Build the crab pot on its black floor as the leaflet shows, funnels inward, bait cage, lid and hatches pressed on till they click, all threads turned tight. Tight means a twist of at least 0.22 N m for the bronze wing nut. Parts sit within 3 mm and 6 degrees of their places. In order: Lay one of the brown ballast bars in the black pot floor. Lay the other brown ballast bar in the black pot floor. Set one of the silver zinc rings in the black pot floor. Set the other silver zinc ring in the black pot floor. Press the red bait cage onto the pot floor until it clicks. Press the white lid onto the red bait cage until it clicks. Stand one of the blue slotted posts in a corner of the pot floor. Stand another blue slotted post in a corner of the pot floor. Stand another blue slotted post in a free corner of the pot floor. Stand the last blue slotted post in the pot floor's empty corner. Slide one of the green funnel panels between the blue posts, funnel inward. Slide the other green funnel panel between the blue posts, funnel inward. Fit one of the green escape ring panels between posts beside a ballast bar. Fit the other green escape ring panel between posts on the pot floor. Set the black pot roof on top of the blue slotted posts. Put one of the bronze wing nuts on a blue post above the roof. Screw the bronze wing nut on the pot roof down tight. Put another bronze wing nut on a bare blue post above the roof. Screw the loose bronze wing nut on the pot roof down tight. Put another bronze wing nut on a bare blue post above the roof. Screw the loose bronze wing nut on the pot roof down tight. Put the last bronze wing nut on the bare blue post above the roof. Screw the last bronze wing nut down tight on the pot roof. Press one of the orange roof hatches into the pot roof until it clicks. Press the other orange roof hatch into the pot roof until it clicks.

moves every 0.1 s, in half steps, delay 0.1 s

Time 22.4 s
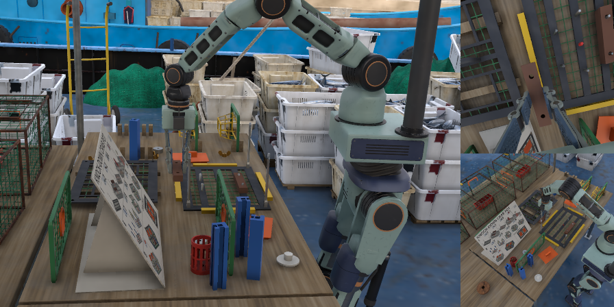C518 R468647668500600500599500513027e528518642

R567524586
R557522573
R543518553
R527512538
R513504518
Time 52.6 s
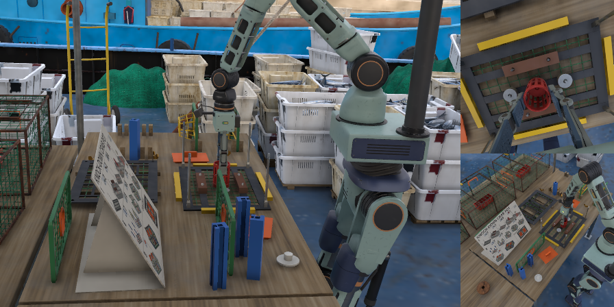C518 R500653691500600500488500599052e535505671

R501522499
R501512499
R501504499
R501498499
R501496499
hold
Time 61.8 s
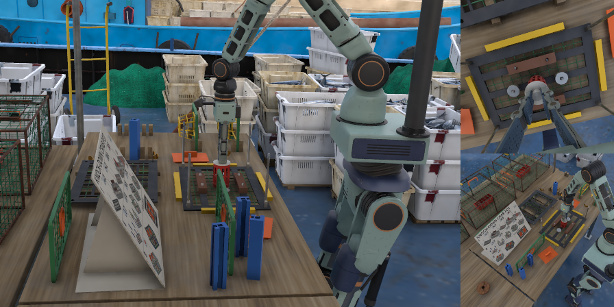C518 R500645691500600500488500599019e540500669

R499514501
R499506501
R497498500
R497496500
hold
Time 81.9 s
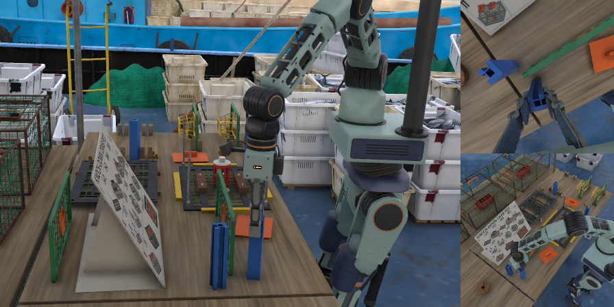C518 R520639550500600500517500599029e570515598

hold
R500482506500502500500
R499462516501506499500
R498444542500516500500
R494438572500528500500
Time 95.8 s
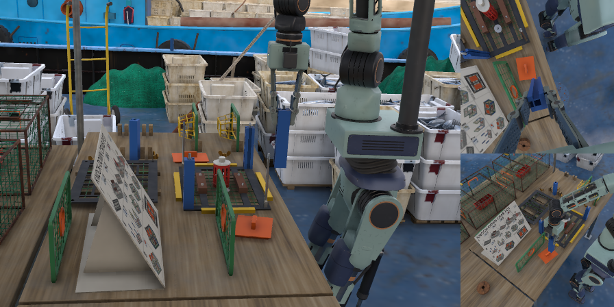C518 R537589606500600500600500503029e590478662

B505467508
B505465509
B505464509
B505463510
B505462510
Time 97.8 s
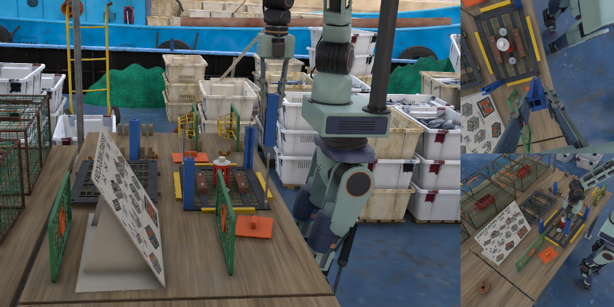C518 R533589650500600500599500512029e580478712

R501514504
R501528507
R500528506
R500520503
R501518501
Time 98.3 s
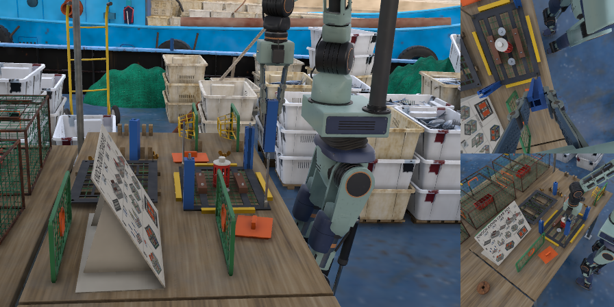C518 R533594651500600500599500512029e579479711

R503520500
R501526499
R500538500
R499554499499500499500
R500566500
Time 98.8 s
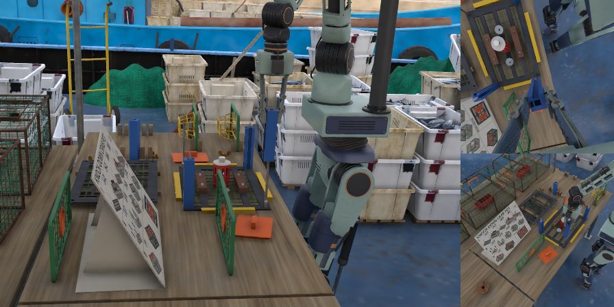C518 R533604651501600500599499512029e576480705

R500572500
R501574501
R500574500
R500572500
R499566501
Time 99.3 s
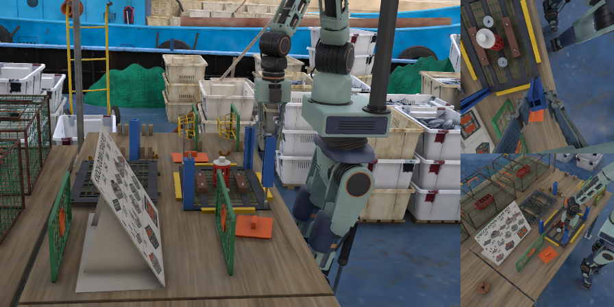C518 R533622651501600500599499512029e571484695

R500556500
R500544500
R500534500
R500526500
R501522501
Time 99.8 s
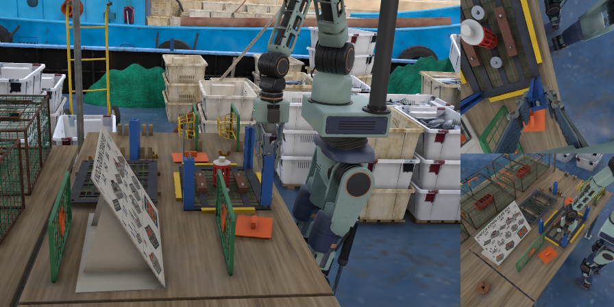C518 R533635651501600500599499512029e564490686

R501512501
hold
R500502500
hold
R500502500500500500512
hold
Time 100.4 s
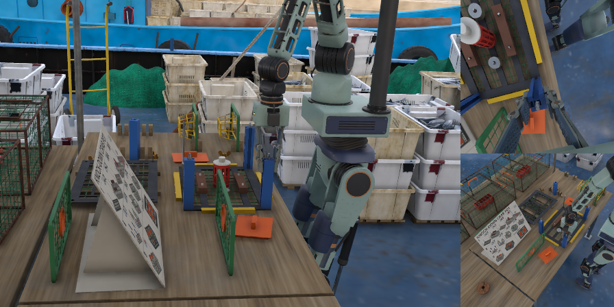C518 R533637652501600500599499512029e563491684

hold
hold
R500496500
R499480499
R500458500
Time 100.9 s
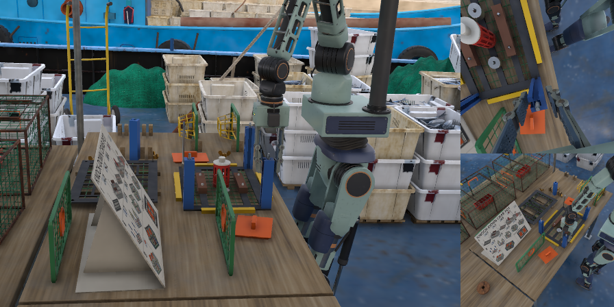C518 R533637652501600500599499512041e564490685

R500436500
R496424504
R475432528500506500500
R452448557501510499505
R431462578501510499500
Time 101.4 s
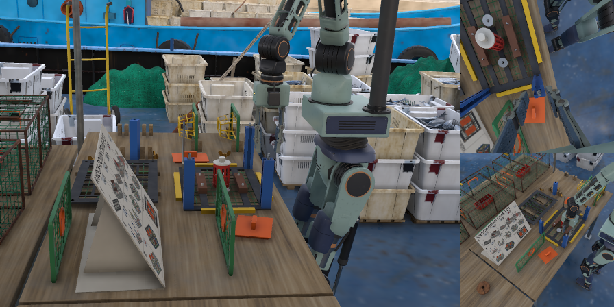C518 R530620656500600499600500510041e570483698

R421474583501510501500
R416482583501508501500
R413488577503506500500
R409494576501506499500
R406496576501506501500
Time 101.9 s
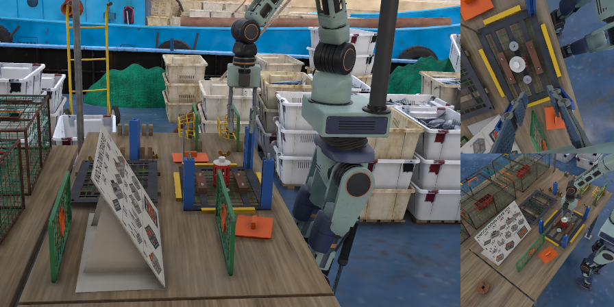C518 R508614677501600500600499502046e563483704

R406500576501504501500
R406502573501504501500
R403504570501504501500
R402504569500504503500
R403506570500504503500
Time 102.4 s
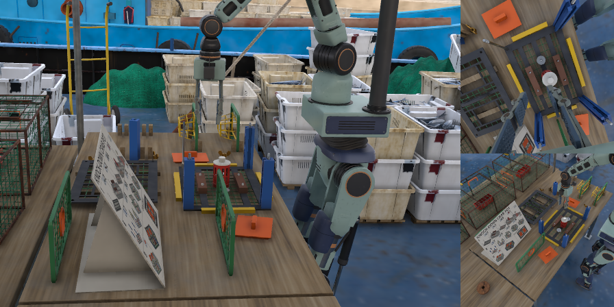C518 R485614695501600500600499498046e551488705

R403508570501504501500
R404510569501504501500
R404510569501504501500
R404508572500504503500
R406508573500506503500
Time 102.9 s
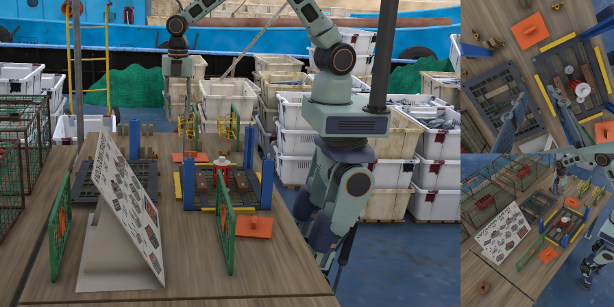C518 R459616714502600500600499495046e532499708

R407510574500508503500
R412510576500508503500
R414510581501508501500
R419510583501510501500
R427514577500510503500
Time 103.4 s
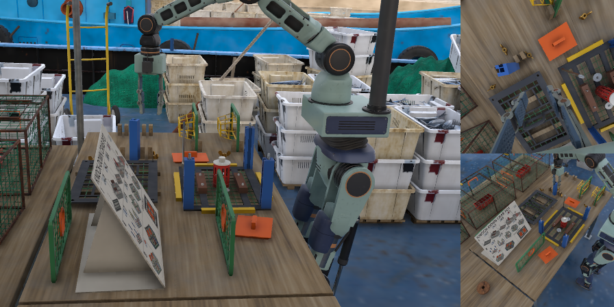C518 R435619735501600500599499488046e514516718

R440514570500508503500
R455510557
R469508537500502503500
R486504517500502503500
hold
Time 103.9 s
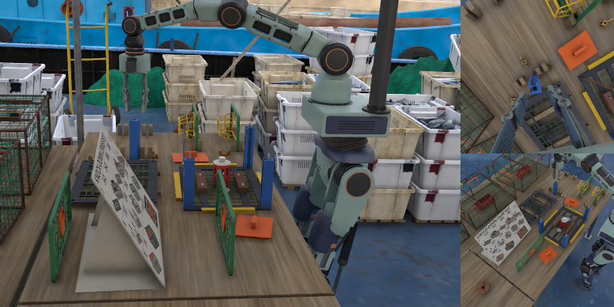C518 R420622753501600500598499482046e503536731

hold
R499498499
hold
R500504500
R500522500
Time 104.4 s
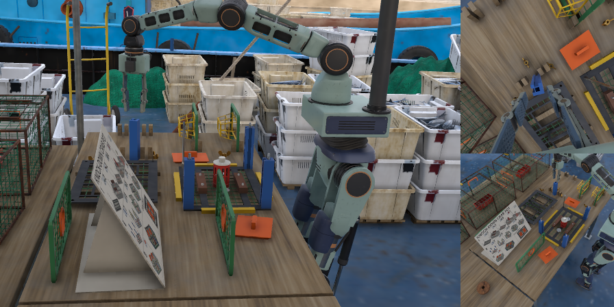C518 R420622753500600500598500481046e503536731

R499542499500498500500
R499558499
R500564500
R501554501
R500538500500500500460
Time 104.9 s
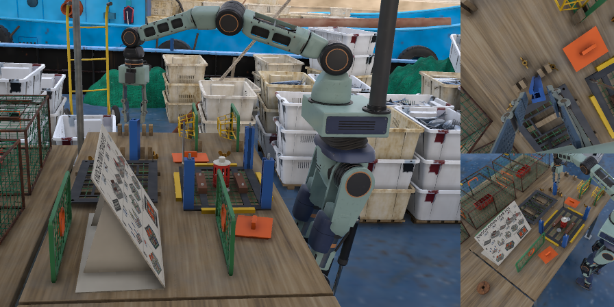C518 R420635753501600500598499482046e501542731

R500520500500500500460
R500508500500500500460
R500502500500500500462
hold
hold
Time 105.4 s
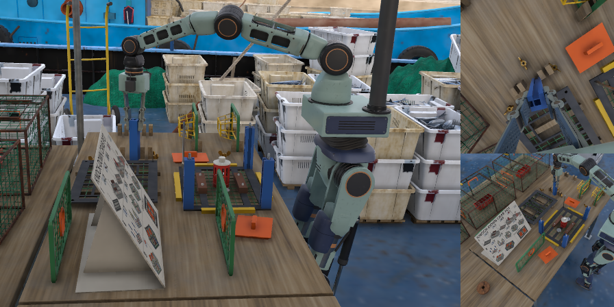C518 R420639753501600500598499482029e501544731

hold
hold
R501482496500496500500
R503464491500488500500
R508448480500466500500
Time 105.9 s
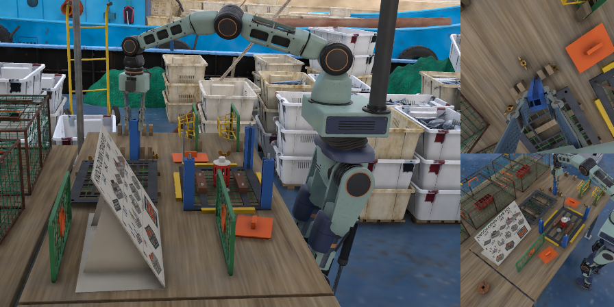C518 R420638753501600500599499483029e501543731

R515444470500446500500
R520444466500432500500
R524446467500428500500
R525450472499424499500
R525452474500424497500
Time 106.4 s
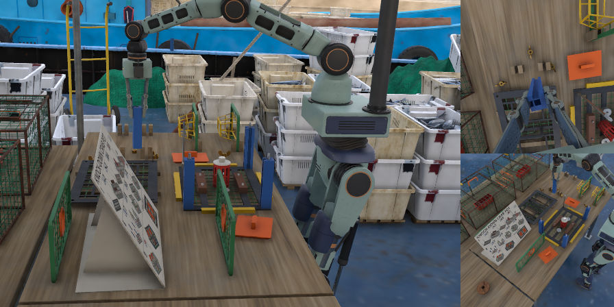C518 R424624745500600500595500532029e506528727

R527456479501426499500
R528458480500426500500
R528460483499424499500
R528460486499424499500
R530464487499426499500
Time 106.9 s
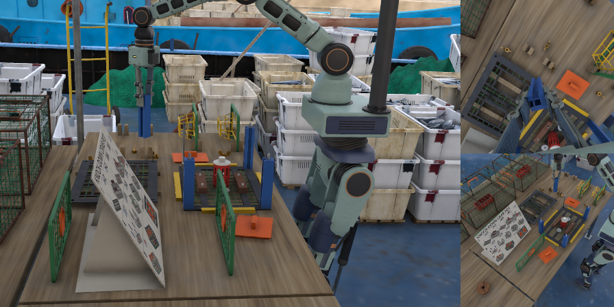C518 R431612739500600500550500587029e514515727

R531464488500424500500
R530466490500424500500
R530466490501424499500
R532468493500424497500
R534470491499424499500
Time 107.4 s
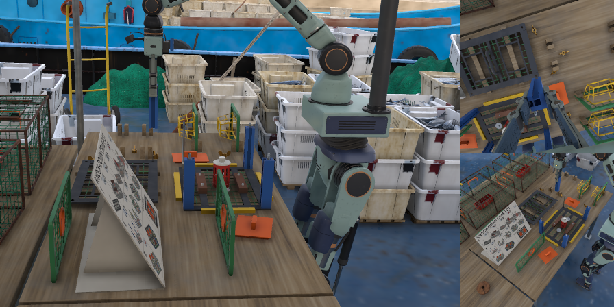C518 R440602736500600501475499597029e524504731

R534472491500424500500
R534472491500426500500
R537474491499424499500
R540476491499424499500
R545480491500424500500
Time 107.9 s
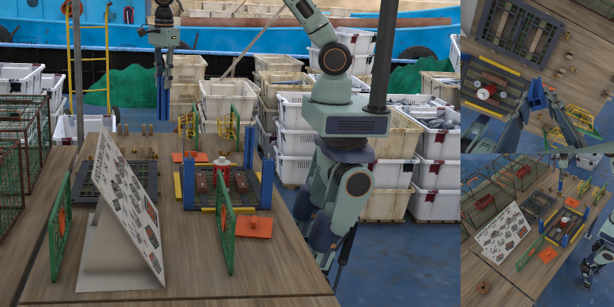C518 R448595733500600500422500563029e532497733

R549484490501426499500
R551490491501432499500
R549496493500440500500
R542500497499454499500
R531502497499470499500
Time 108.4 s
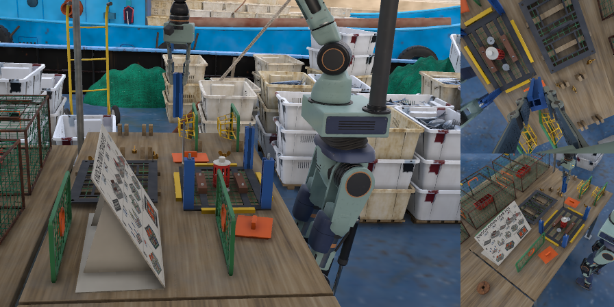C518 R461592731500600501400500502029e543489735

R516502498
R504500499501496499500
hold
R499500501500500500500
hold
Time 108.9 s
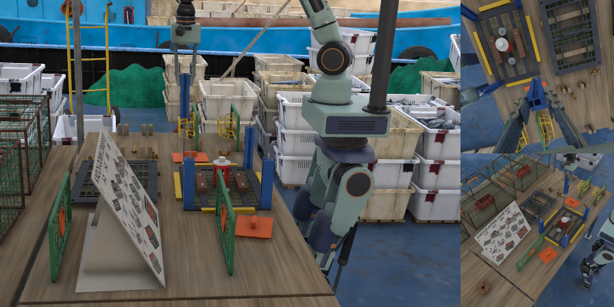C518 R465592730501600501401501488029e546488735

R500500500
R500508497
R500518497
R500522500
R500520500
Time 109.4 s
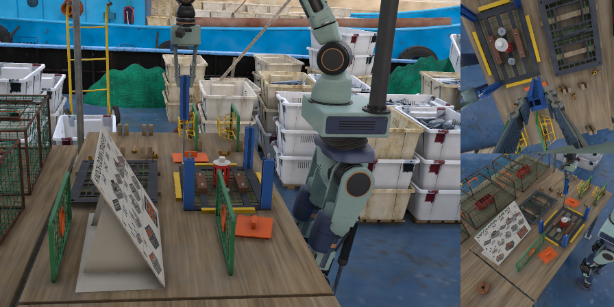C518 R466594730501600500401501488029e545488736

R500524500
R500532500
R501550499
R500564500
R500574500
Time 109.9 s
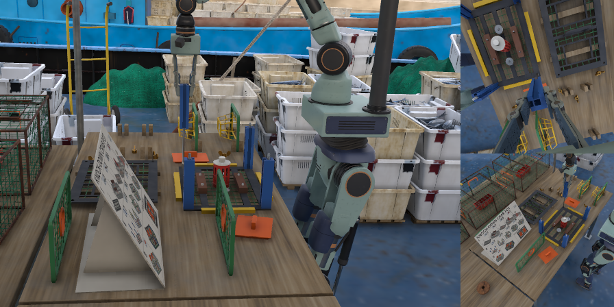C518 R466604730501600500401501488029e540491737

R499576499
R500578500
R501576501
R500570500
R501562499
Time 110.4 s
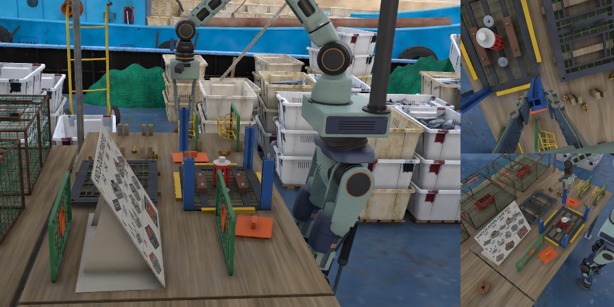C518 R466623730501600500401501488029e532497738

R500548500
R500536500500500503500
R500526500
R500522500
R500514500
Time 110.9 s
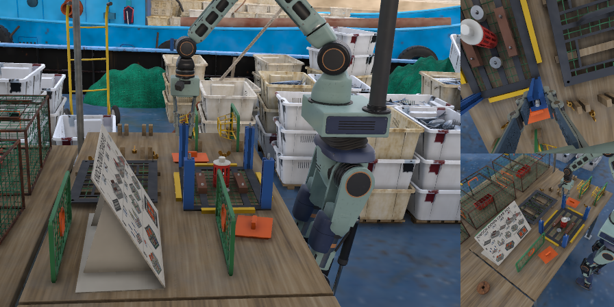C518 R466636730500600500401500488029e526502738

hold
hold
R500502500500500500512
hold
hold
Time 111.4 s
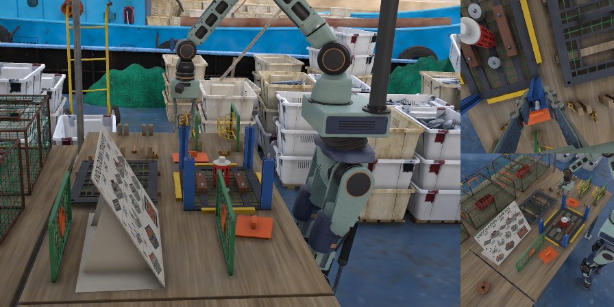C518 R466637730500600500401500488030e525503738

hold
R500488500
R500470500
R500446500
R501426501
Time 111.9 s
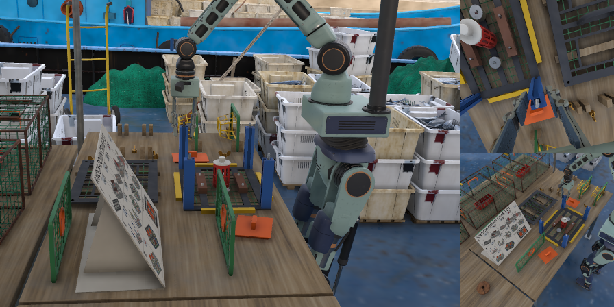C518 R466635730500600500401500488041e527502738

R502428524
R505450561
R505476595
R507494613
R508502620
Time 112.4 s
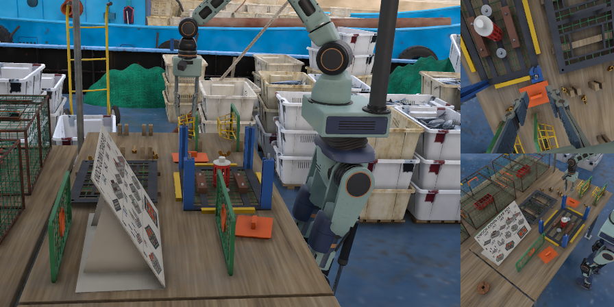C518 R467620742499600500401499488041e536495743

R510506622
R508506623
R508504620
R507502622501500499500
R507504622
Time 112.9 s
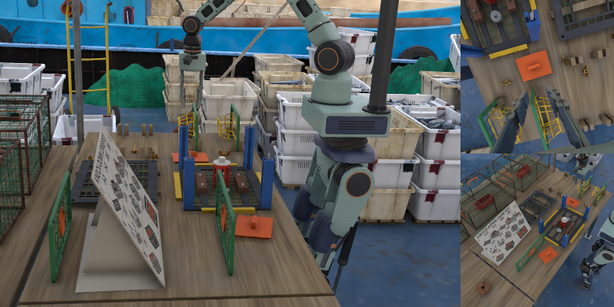C518 R469621778500600500401500488041e538500760

R505504615
R505502606
R505500583501500501487
R503502559
R502502535
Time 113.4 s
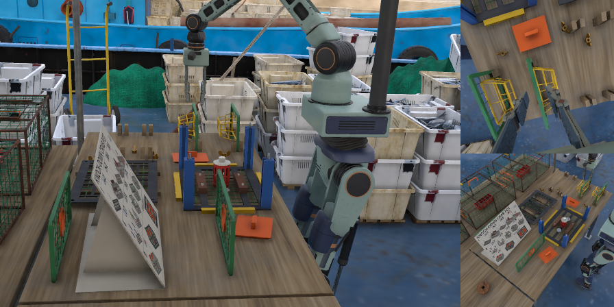C518 R471622803501600499401500488041e538506770

hold
hold
hold
hold
hold
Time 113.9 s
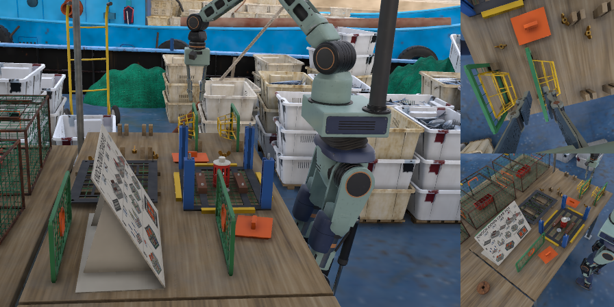C518 R471622808500600500401500488028e538508772

R499516499500500497500
R497534500
R497550500
R499552501
R503542500
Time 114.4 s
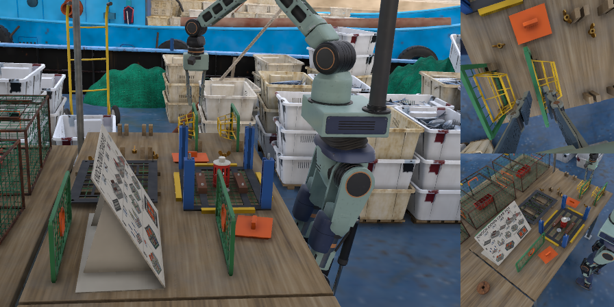C518 R471630808502600500401502488028e535513774

R500530500500500500472
R500518500
hold
hold
hold
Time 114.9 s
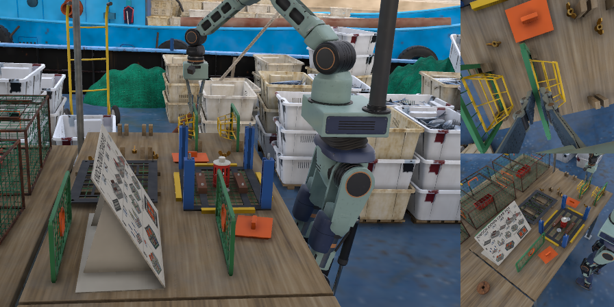C518 R471636808502600500401502488009e533515775

R500500500
hold
hold
hold
R500478500
R501456499
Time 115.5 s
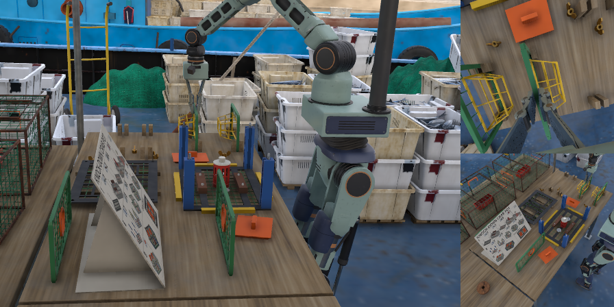C518 R471636808502600500401502488008e533515775

R501432493500502500500
R500420480500506500500
R497416452501516499500
R495420419500528500500
R496426401500534500500
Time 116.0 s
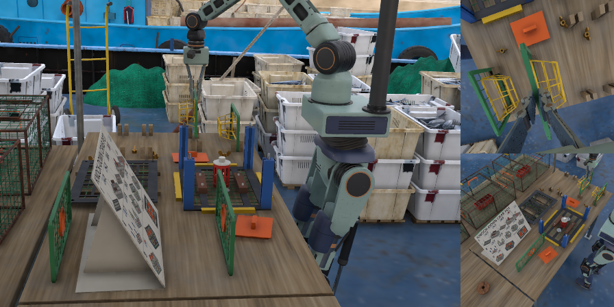C518 R471618803502600500400502494008e538505768

R496430398500534500500
R498434397499536499500
R499436393499538499500
R500442391500538500500
R502444390500540500500
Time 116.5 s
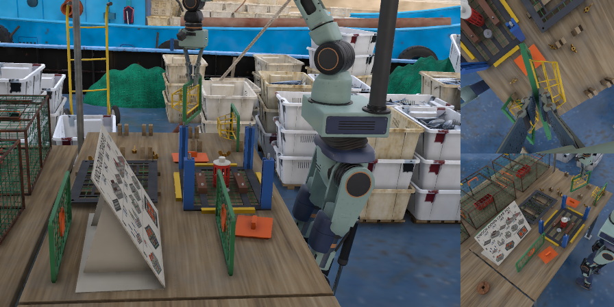C518 R470600776502600501404501527008e544492750

R506450388499540499500
R508456387499540499500
R510464384500542500500
R513470384500542500500
R520476382500542500500
